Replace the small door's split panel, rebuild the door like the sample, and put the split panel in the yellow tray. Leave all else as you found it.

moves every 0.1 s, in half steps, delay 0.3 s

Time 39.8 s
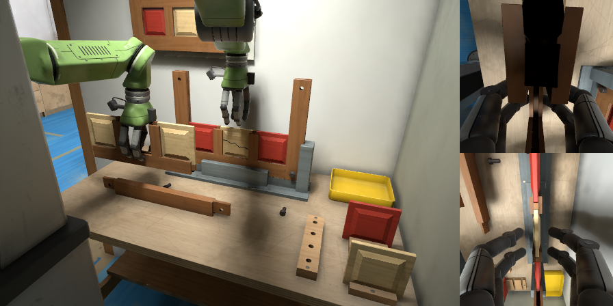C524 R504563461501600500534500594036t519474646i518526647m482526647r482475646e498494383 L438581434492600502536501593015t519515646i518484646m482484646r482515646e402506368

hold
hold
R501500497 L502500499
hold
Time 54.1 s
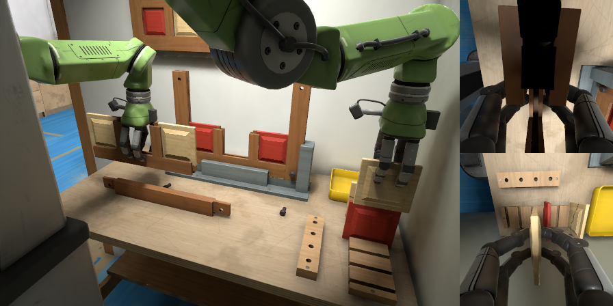C524 R578565380500600500534500594009t519487645i518512646m482512646r482487646e508503341 L439581434491600502536501593015t518515646i518484646m482484646r482515646e403505369

R433474584e483494522
R411472578e474498515
R403472573e471496514 Le501500502
R398476567
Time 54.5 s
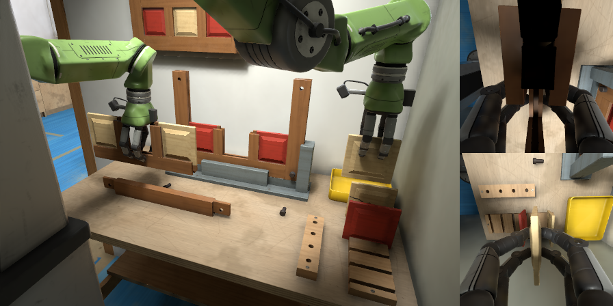C524 R575561400500600500534500594009t519487645i518512646m482512646r482487646e516500350 L439581434491600502536501593015t518515646i518484646m482484646r482515646e403505369

R395478559
R389480551
R387480545
R384480544
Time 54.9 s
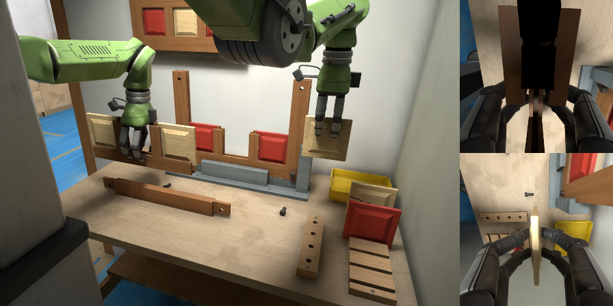C524 R554555416501600500534500594009t519487645i518512646m482512646r482487646e509499353 L439581434491600502536501593015t518515646i518484646m482484646r482515646e402505369

R384480544
R385478546
R389480546
R407486552
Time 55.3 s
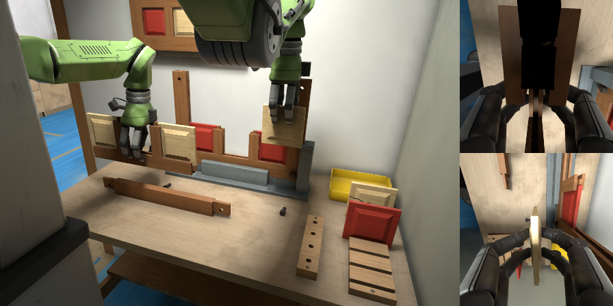C524 R529551427501600500534500594009t519487645i518512646m482512646r482487646e503500355 L439581434491600502536501593015t518515646i518484646m482484646r482515646e403505369

R431492559
R459496569e495478565 Le500502500
R482500577
R495504576
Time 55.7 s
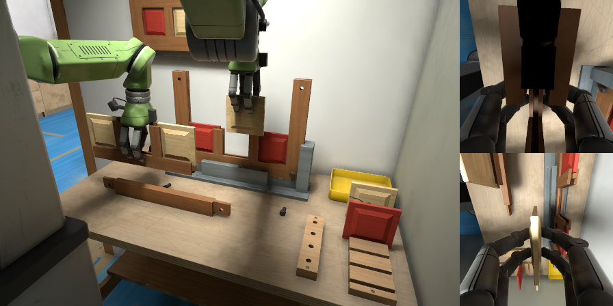C524 R508548438501600500534500594009t519487645i518512646m482512646r482487646e498499361 L439581434491600502536501593015t518515646i518484646m482484646r482515646e403505369

R501506571
R506510552
R509512533
R508508514
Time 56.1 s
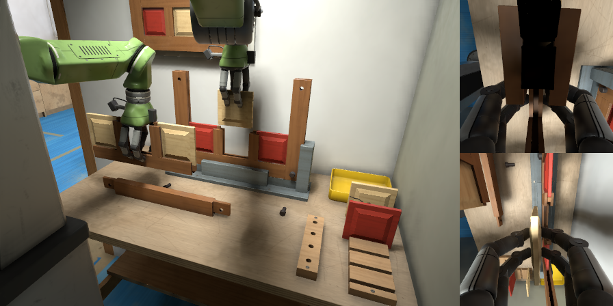C524 R503549454501600499534500594009t519487645i518512646m482512646r482487646e497494376 L439581434491600502536501593015t518515646i518484646m482484646r482515646e402505369

hold
hold
hold
hold
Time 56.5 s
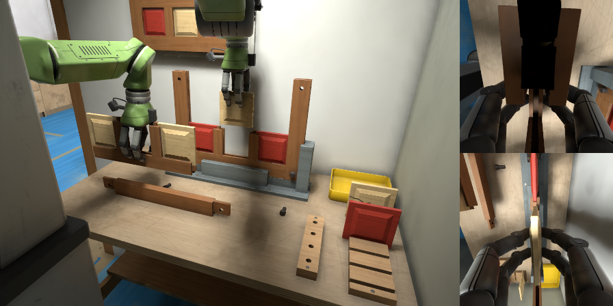C524 R504551461500600500534500594009t519487645i518512646m482512646r482487646e498492384 L439581434491600502536501593015t518515646i518484646m482484646r482515646e402505369

hold
R503498497
R503500497
hold
hold
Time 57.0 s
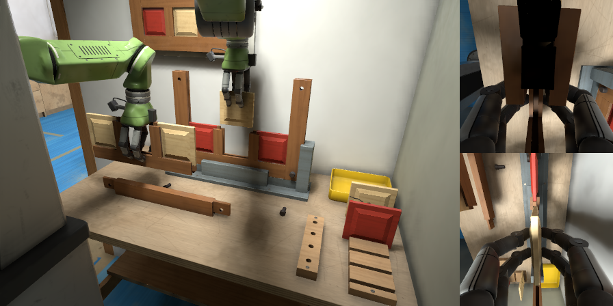C524 R504551461500600500534500594009t519487645i518512646m482512646r482487646e498492384 L439581434492600502536501593015t518515646i518484646m482484646r482515646e402505369

hold
hold
R498502494499498498500
R498506494
R500508496
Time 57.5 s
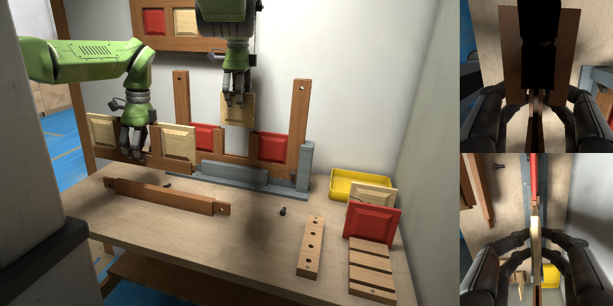C524 R505551461500600500534500594009t519487645i518512646m482512646r482487646e498492384 L439581434491600502536501593015t518515646i518484646m482484646r482515646e402505369

R501508497
R501508497 Lt501470482m500540475
R499506498
R499506498
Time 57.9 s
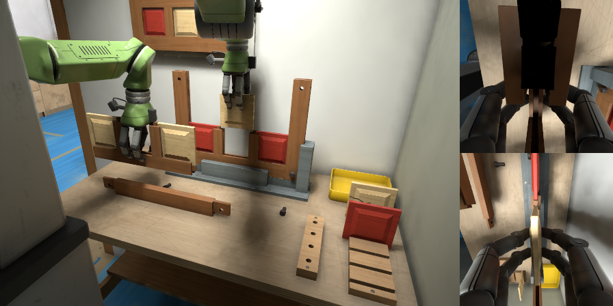C524 R505553460501600500533500594009t519487645i518512646m482512646r482487646e498492383 L439581434492600502536501593015t518515646i518484646m482484646r482515646e402505369

R499508498
R500508496
R500506496
R499506498
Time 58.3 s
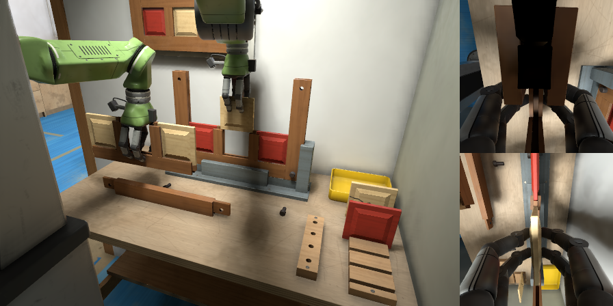C524 R505555460501600500533500594009t519487645i518512646m482512646r482487646e498493383 L439581434491600502536501593015t519514646i518483646m482484646r482515646e402505369

R499506498
hold
hold
hold
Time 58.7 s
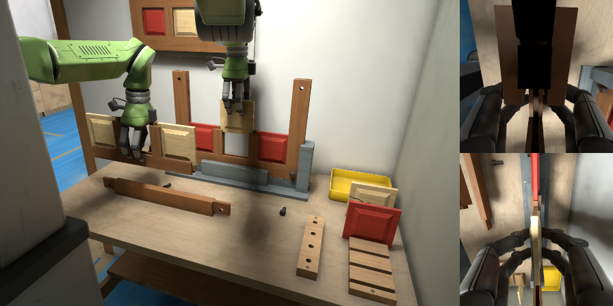C524 R505557460501600500534500594009t519487645i518512646m482512646r482487646e498494383 L439581434491600502536501593015t519514646i518483646m482484646r482515646e402505369

hold
hold
R499496498
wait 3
R500514496e500516500 Le500512500
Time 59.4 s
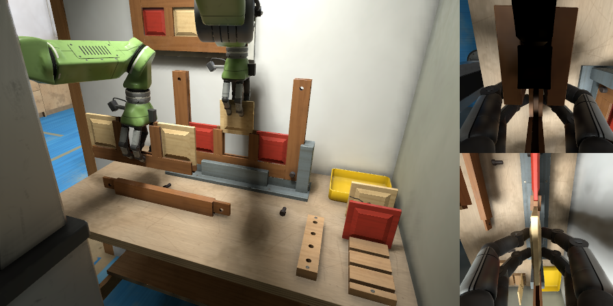C524 R505557460501600500533500594009t519487645i518512646m482512646r482487646e498494383 L439581434491600502536501593015t519514646i518483646m482484646r482515646e402505369

R500530496
R501546497
R500554500
R498560496
R498552496
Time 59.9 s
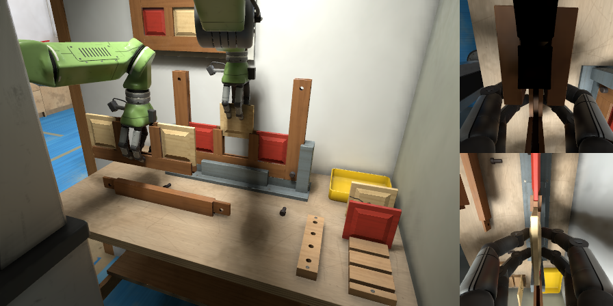C524 R505562460501600500533500594009t519487645i518512646m482512646r482487646e498497383 L439581434492600502536501593015t519514646i518483646m482484646r482515646e402507368

R499538498
R500526496
R500518496
R500516496
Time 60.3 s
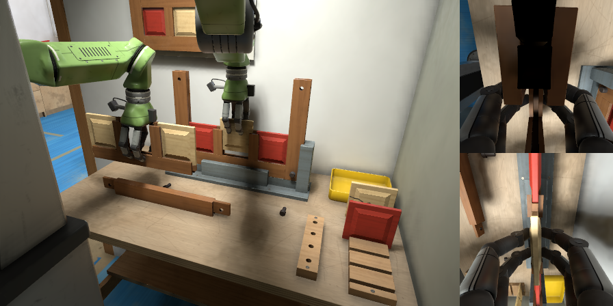C524 R505574460501600499533500594009t519487645i518512646m482512646r482487646e498499385 L439581434491600502536501593015t519514646i518483646m482484646r482515646e402507368

R499510498
hold
hold
hold
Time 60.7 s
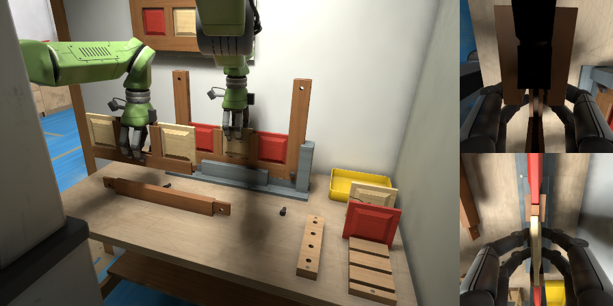C524 R505578460501600500534500594009t519487645i518512646m482512646r482487646e498499385 L439581434491600502536501593015t519514646i518483646m482484646r482515646e402507368

Rt500514494i500478490m500479490r500522490
Rt500499500i500499500m500499500r500501500
R501496497i500501500m500501500r500499500
R501494497t500499500i500501500m500501500r500499500
R499480498t500499499i500501499m500501499r500499499
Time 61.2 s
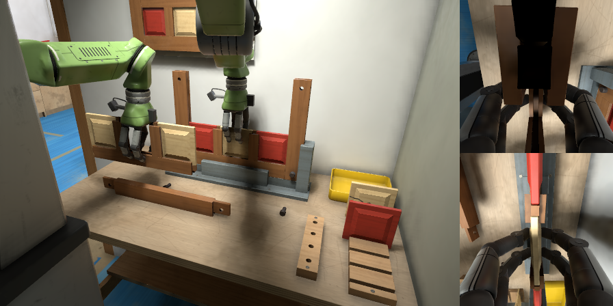C524 R505579460501600500534500594010t519486645i518512646m482512646r482486646e498499385 L439581434491600502536501593015t519514646i518483646m482484646r482515646e402507368

R499460498t500498499i500502499m500502499r500498499
R499436498t500490501i500511500m500511500r500491500
R500422494r500490500
R499432481r500493501
